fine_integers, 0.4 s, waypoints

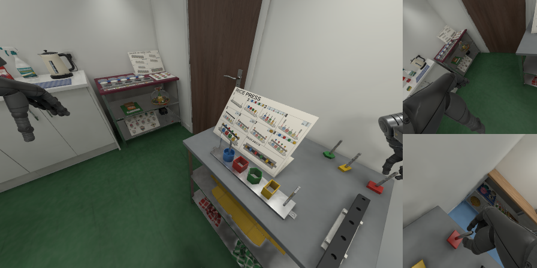R 365 -773 96, 0 0 -100, -74 -67 0, 8, tips 15 30 124, 15 62 125, 7 44 74, -9 40 66, -21 39 60. L 472 369 324, 0 0 -100, -100 0 0, 96, tips 15 12 123, 21 -106 124, 4 -106 125, -13 -107 122, -28 -104 102. Base. Head -6 33. Camera 132 -10 529, 78 -8 -62, -10 -100 1
36539,-77300,9610,28689,-12701,41,792,1485,3012,12413,1539,6243,12543,661,4365,7429,-950,4025,6585,-2128,3857,5982,47211,36864,32442,22211,-22200,-24,9600,1507,1201,12308,2108,-10566,12423,400,-10620,12530,-1252,-10691,12154,-2812,-10437,10222,0,0,0,-973,5677

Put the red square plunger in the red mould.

36527,-77310,9615,28688,-12704,41,13,1494,3671,12434,1658,5396,12561,656,4377,7433,-953,4024,6588,-2111,3859,5994,47230,36854,32435,22217,-22208,2,9600,1507,1201,12308,2108,-10565,12424,400,-10619,12530,-1252,-10691,12154,-2812,-10436,10222,-3,-3,-2,-973,5677
